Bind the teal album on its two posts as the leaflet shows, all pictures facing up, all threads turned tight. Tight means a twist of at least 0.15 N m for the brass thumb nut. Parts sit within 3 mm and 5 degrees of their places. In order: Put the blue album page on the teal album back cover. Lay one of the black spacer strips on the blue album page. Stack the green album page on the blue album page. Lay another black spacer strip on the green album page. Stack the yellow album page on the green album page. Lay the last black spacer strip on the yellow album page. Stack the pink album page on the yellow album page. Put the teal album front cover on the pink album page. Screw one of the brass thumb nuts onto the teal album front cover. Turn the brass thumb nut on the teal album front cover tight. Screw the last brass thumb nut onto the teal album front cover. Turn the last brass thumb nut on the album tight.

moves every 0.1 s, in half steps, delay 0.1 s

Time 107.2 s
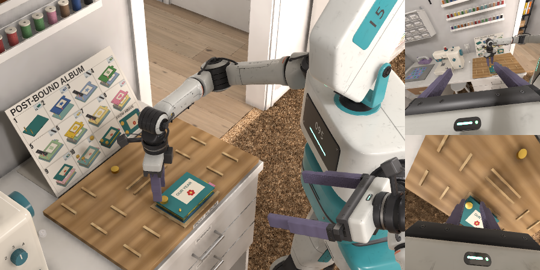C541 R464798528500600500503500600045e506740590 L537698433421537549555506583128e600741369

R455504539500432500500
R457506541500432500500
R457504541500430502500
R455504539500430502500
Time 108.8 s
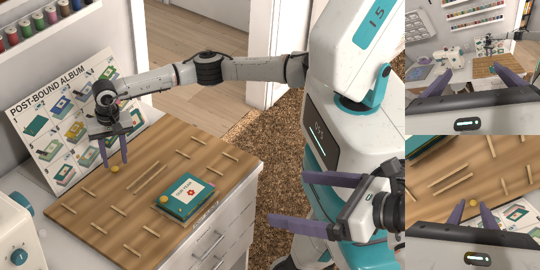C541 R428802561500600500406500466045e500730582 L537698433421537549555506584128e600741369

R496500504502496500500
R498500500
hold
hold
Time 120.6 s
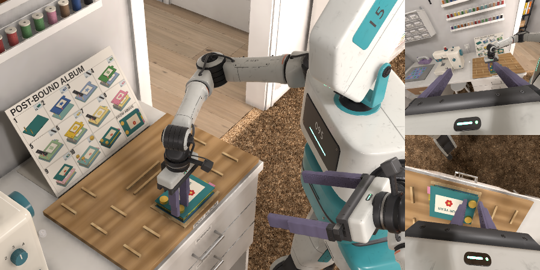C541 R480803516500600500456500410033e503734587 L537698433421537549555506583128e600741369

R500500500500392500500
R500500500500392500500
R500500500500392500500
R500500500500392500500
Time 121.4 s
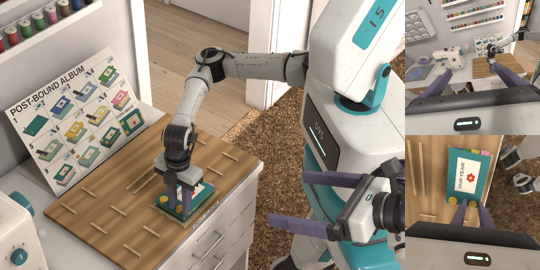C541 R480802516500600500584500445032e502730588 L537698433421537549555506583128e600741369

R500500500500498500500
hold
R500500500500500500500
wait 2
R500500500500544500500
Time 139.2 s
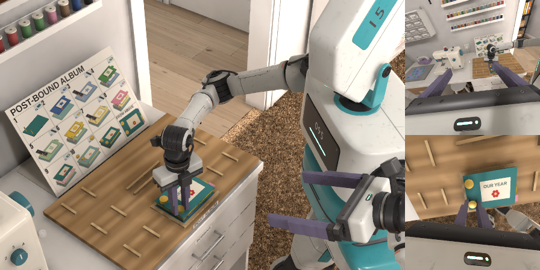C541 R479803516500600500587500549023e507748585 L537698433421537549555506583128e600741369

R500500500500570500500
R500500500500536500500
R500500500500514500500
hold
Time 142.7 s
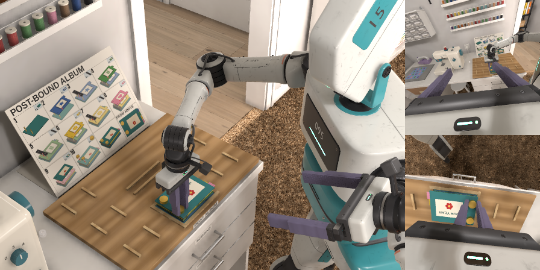C541 R480803516500600500438500421023e503734587 L537698433421537549555506583128e600741369

R500500500500582500500
R500500500500596500500
R500500500500596500500
R500500500500596500500
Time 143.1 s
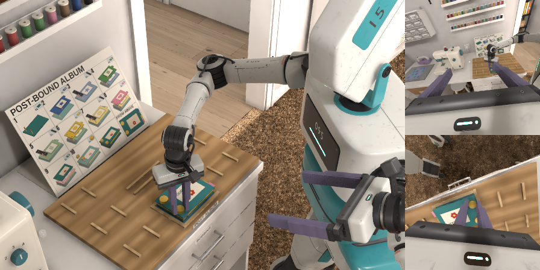C541 R480803515500600500405500468023e503736587 L537698433421537549555506583128e600741369

R500500500500596500500
R500500500500596500500
R500500500500596500500
R502500500500596500500
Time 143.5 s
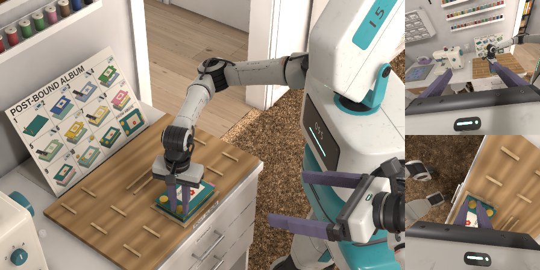C541 R479803516500600500408500539023e504738587 L537698433421537549555506583128e600741369

R502500500500596500500
R500500500500596500500
R500500500500596500500
R500500500500596500500
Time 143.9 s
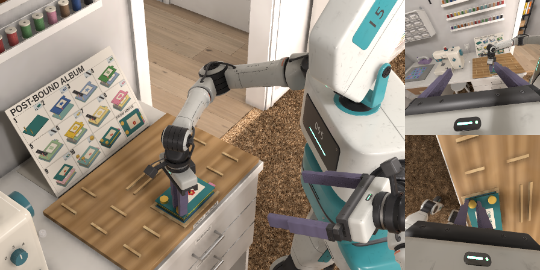C541 R480803516500600500457500590023e505741586 L537698433421537549555506583128e600741369

R500500500500598500500
R500500498500598500500
R500500498500594500500
R500500498500584500500
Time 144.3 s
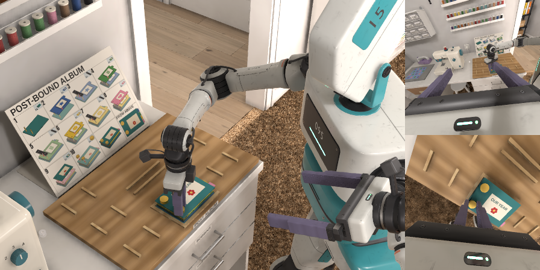C541 R479803516500600500528500596023e506744585 L537698433421537549555506583128e600741369

R500500498500572500500
R500500498500556500500
R498500498500542502500
R498500500500526502500
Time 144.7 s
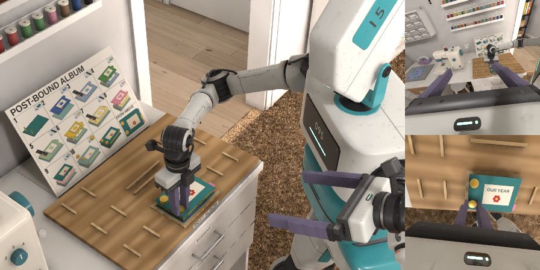C541 R480803516500600500569499573024e506747585 L537698433421537549555506583128e600741369

hold
hold
R500500498500500500526
hold
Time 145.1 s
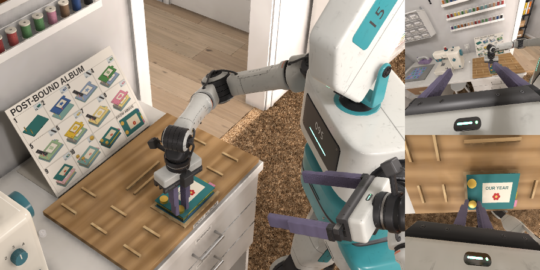C541 R480803516500600500574500568024e507747585 L537698433421537549555506583128e600741369

hold
hold
R500498502
R500480502
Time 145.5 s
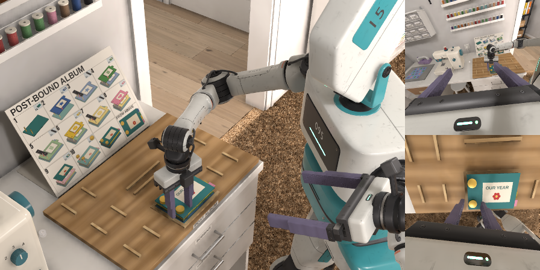C541 R480803515500600500574500568050e507747584 L537698433421537549555506583128e600741369

R502456502e491474507
R511430507e484446516
R522414519e483422528
R538416535e493418543
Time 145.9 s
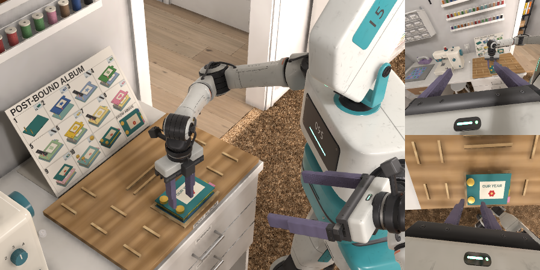C541 R481792517499600500574500568050e505741586 L537698433421537549555506583128e600741369

R551426546e507424559
R549442544e512440550
R539458533
R524476519
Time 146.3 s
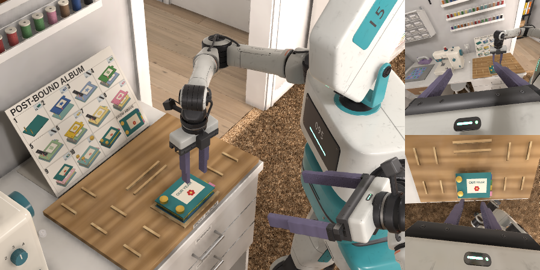C541 R491777525499600500574501567050e505725597 L537698433421537549555506583128e600741369

R513488512
hold
hold
hold
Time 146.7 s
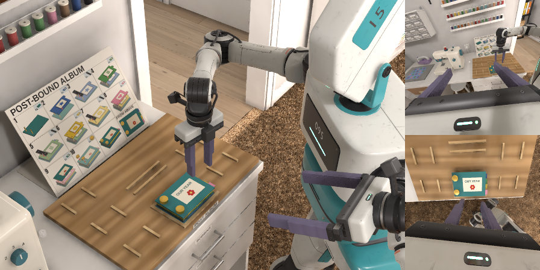C541 R493774527500600500574500568050e507723600 L537698433421537549555506583128e600741369

hold
hold
hold
hold
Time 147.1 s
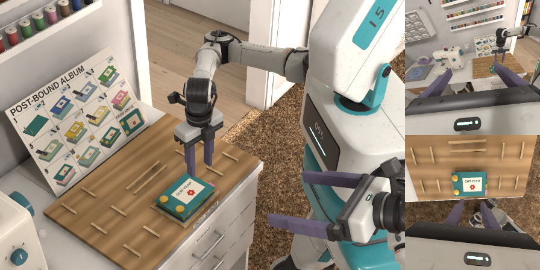C541 R493774527500600500574500568050e507723599 L537698433421537549555506583128e600741369

hold
hold
hold
hold
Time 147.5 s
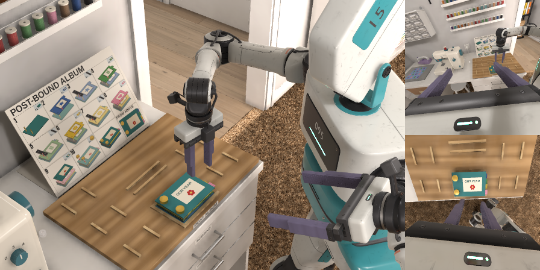C541 R493774527500600500574500568050e507723599 L537698433421537549555506583128e600741369

done
